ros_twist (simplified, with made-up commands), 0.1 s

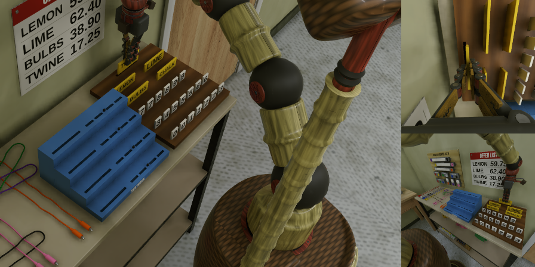R 759 -100 77, 0 0 -100, -97 -22 0, 5. Camera -227 766 1302, 39 -52 -76, -66 -73 17

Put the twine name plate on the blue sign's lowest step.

twist: {linear: {x: -0.200, y: 0.078, z: 0.122}, angular: {x: 0.00, y: 0.00, z: 0.00}}
gripper: {position: 0.000}
